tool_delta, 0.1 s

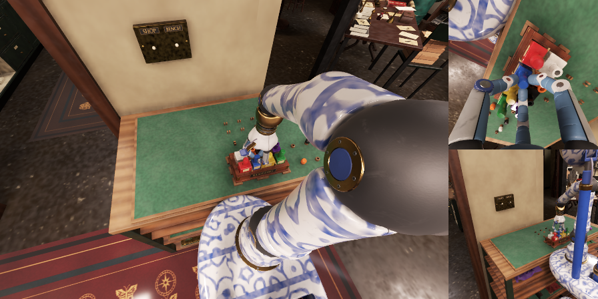R 121 535 345, 0 100 0, -25 0 97, 18, tips 0 -18 146, 15 9 146, -14 7 146. Base. Head -15 55. Camera 662, 0 82 57, 100 0 0

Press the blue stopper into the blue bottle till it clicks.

R499500485500500500502t500498499i501500499m500501499 B500500500
